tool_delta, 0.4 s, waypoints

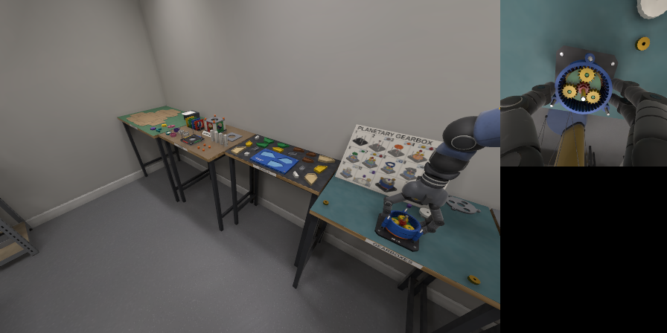R 579 544 446, -1 100 0, 85 1 -53, 93, tips 0 -59 177, 15 56 178, -15 56 178. Base. Camera 614, 0 56 83, 100 1 0

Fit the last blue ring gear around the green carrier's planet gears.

R500500502500500500509t500496500i500505500m500505500 B500500500
